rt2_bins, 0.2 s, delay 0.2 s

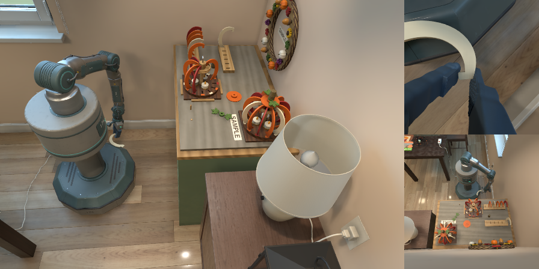R 110 301 194, -25 -14 -96, -48 88 0, 20. Base. Camera 562 -988 1755, 10 63 -77, 99 -8 6

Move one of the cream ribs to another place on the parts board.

0 128 128 130 128 128 128 225 128 128 128
